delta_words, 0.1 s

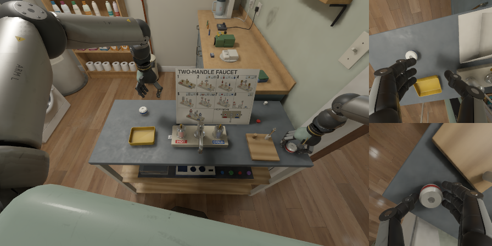R 537 651 334, -2 100 1, -71 -2 71, 49, tips 0 -34 145, 23 32 147, 0 32 147, -23 31 147. L -175 513 575, 1 100 1, 96 0 -29, 58, tips 0 39 145, 23 -37 146, 0 -37 147, -23 -37 146. Base. Head 11 53. Camera 679, 0 80 60, 100 0 0

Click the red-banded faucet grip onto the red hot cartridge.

R right 0 close 19t500507499i500496500m500495499r500496499 L open 1t500500500i500500500m500500500r500500500 B500500500
